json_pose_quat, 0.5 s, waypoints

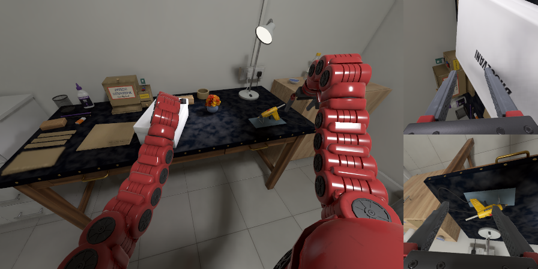R 637 -591 188, 39 -31 -87, 38 91 -16, 80. L 885 23 156, 86 13 -49, -48 -8 -87, 51. Camera 164 -21 538, 74 -17 -65, -23 -97 0
{"right": {"position": [0.637, -0.591, 0.188], "rotation": [0.226, 0.168, 0.952, -0.122], "gripper": 0.080}, "left": {"position": [0.885, 0.023, 0.156], "rotation": [0.383, -0.657, 0.559, -0.330], "gripper": 0.051}}

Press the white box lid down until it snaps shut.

{"right": {"position": [0.639, -0.591, 0.189], "rotation": [0.226, 0.165, 0.952, -0.120]}, "left": {"position": [0.813, 0.011, 0.232], "rotation": [0.380, -0.662, 0.559, -0.325], "gripper": 0.080}}
